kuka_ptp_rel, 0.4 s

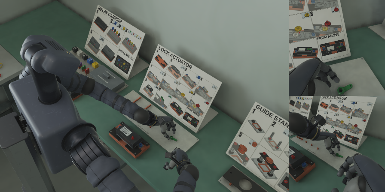R joints 22 69 -50 109 106 -36 -10, 408 -210 122, -29 51 -81, 87 50 0, 15, tips 17 26 106, 17 68 108, 6 43 74, -10 40 66, -22 39 59. L joints 42 15 -77 85 4 -59 106, 550 -57 35, 13 -44 -89, -96 -28 0, 16, tips 15 -25 124, 15 -68 126, 6 -44 74, -10 -40 66, -21 -39 60. Torso joints 847. Camera -113 -804 1388, 38 56 -73, 82 -57 -1

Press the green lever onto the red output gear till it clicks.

R: GRIP(14.6)
L: PTP_REL {A1 -0.64, A2 -0.48, A3 -0.07, A4 -1.47, A5 -0.83, A6 1.15, A7 0.28}
L: GRIP(16.2)
